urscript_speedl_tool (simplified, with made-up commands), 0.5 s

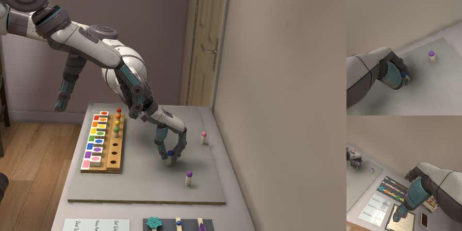R -125 334 704, 0 100 0, 100 0 7, 119, tips 21 -14 152, 30 130 154, 6 130 155. L 40 668 1077, 1 100 0, -94 1 -33, 8, tips 20 -44 153, 34 -72 155, 9 -72 155. Base. Camera 722, 3 44 90, 100 -8 0

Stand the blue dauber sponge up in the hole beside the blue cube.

right: speedl(in_tool([0.000, 0.000, 0.000, 0.00, 0.00, 0.00]), a=5)
right: rq_move(0)
right: set_thumb([0.000, 0.000, 0.000])
right: set_index([0.000, 0.000, 0.000])
right: set_middle([0.000, 0.000, 0.000])
left: speedl(in_tool([-0.111, 0.137, -0.039, 0.00, 0.00, 0.00]), a=5)
left: rq_move(255)
left: set_thumb([0.002, -0.004, -0.001])
left: set_index([0.000, 0.003, -0.001])
left: set_middle([-0.001, 0.003, -0.004])
set_base([0.000, 0.000, 0.000])
